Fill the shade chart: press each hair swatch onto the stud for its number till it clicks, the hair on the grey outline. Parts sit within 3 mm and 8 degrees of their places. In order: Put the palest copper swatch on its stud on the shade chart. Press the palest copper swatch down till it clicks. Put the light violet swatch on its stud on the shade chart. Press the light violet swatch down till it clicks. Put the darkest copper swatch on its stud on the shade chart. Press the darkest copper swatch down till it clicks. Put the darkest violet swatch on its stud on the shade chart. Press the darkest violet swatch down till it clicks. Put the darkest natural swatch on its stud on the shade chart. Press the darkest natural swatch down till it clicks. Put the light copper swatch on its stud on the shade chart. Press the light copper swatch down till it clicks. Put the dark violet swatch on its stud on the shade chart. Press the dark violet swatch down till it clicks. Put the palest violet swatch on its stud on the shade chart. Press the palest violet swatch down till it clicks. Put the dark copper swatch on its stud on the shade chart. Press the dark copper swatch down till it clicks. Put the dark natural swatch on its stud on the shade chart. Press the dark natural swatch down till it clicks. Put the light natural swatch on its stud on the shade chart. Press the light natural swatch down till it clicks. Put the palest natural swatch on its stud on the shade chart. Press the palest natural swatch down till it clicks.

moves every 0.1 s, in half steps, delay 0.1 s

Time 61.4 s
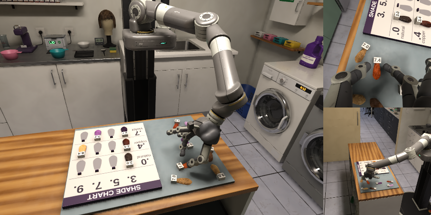C532 R528636382456588484460496591033t500471676i530624657m500527678r470625657e551535483

R483534494
R495526496
R500516500
R499508502
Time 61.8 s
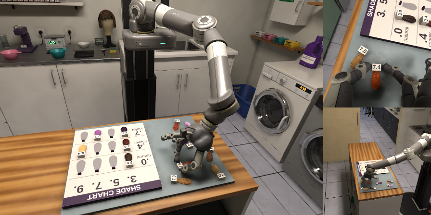C532 R525642381456588484460496591033t500471676i530624657m500527678r470625657e549539481

hold
hold
R500500500t500505500m500495500
hold
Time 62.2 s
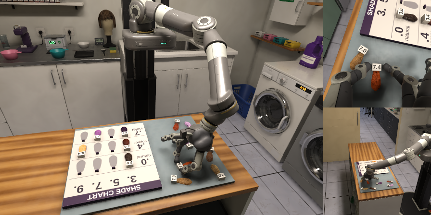C532 R525643381456588484460496591032t500471676i530624657m500526678r470625657e550539481

R499498502t500506500
R499494502t500506500m500495500
R500482500t500506500
R494466500499496502500t500503498i500499501m500495498
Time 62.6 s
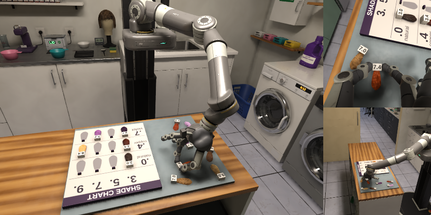C532 R525641381456588484460496591023t500477677i530624657m500523679r470625657e550538482

R471446504500484500500t500506497i500496504m500489496r500496503
R444436510502470501500t500508496i500493506m500484494r500492507
R417456513502460501500i500492506r500493506
R399486515503454499500t500509497i500492506r500492506
